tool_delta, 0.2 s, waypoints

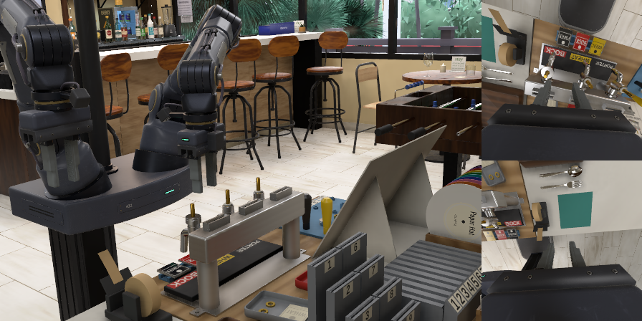R -319 268 965, 0 100 0, -64 0 -77, 30. L -91 352 1164, 0 100 0, 51 0 86, 42. Base. Camera 579, -1 25 97, 100 4 0

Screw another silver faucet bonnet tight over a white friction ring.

R500499500500500500500 L485560494500500476500 B500500500
